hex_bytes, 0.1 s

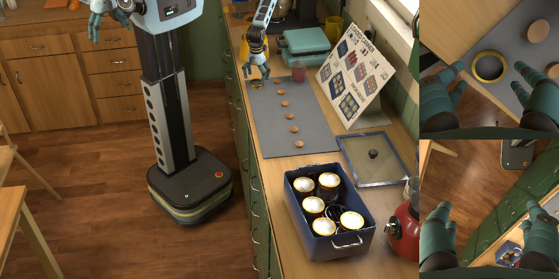R -399 672 1401, 0 100 0, 77 0 64, 112, tips 19 -66 131, 19 66 131, -19 66 131, -19 -66 131. L 133 1118 1749, 0 100 0, 80 0 -59, 76, tips 19 46 131, 19 -46 131, -19 -46 131, -19 46 131. Base. Camera 2081, -5 65 76, 100 8 0

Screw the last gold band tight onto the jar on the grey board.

800800800800800800000800800800800800800800800800800800800802803854800800800509800800800800800800800800800800800800800800800
